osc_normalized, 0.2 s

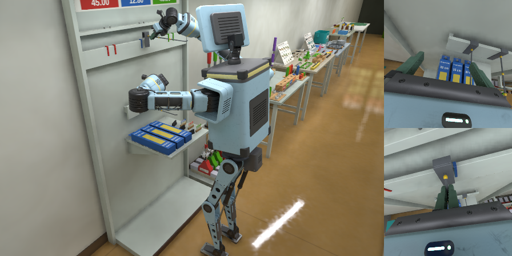R 591 5 661, 77 1 -64, 1 -100 -1, 5. L 519 202 334, 76 0 -64, 1 -100 1, 110. Base. Camera -658 1318 961, 52 -72 -46, -81 -58 0

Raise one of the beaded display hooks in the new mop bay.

[0.066, -0.002, 0.003, -0.009, 0.040, 0.005, 1.00, 0.000, 0.000, 0.000, 0.000, 0.000, 0.000, -1.00, 0.000, 0.000, 0.000]
